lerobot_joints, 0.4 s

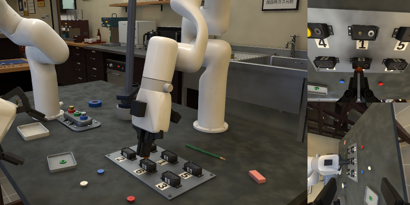R joints -17 48 40 87 31 66 -39, 593 -31 147, -32 78 -53, 43 -38 -82, 89. L joints 22 -3 3 157 14 11 155, 416 170 67, 21 -15 -97, 59 81 0, 5. Camera 1095 346 390, -94 -21 -28, -21 98 -1
{"right_j1.pos": -17.1, "right_j2.pos": 48.2, "right_j3.pos": 39.8, "right_j4.pos": 86.7, "right_j5.pos": 31.4, "right_j6.pos": 66.0, "right_j7.pos": -39.0, "right_grip.pos": 100, "left_j1.pos": 21.8, "left_j2.pos": -2.7, "left_j3.pos": 3.5, "left_j4.pos": 157.1, "left_j5.pos": 14.5, "left_j6.pos": 11.4, "left_j7.pos": 155.3, "left_grip.pos": 5}

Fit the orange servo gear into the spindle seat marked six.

{"right_j1.pos": -17.1, "right_j2.pos": 48.2, "right_j3.pos": 39.8, "right_j4.pos": 86.7, "right_j5.pos": 31.4, "right_j6.pos": 66.0, "right_j7.pos": -39.0, "right_grip.pos": 100, "left_j1.pos": 21.9, "left_j2.pos": -2.4, "left_j3.pos": 3.5, "left_j4.pos": 157.2, "left_j5.pos": 14.8, "left_j6.pos": 11.0, "left_j7.pos": 155.1, "left_grip.pos": 0}
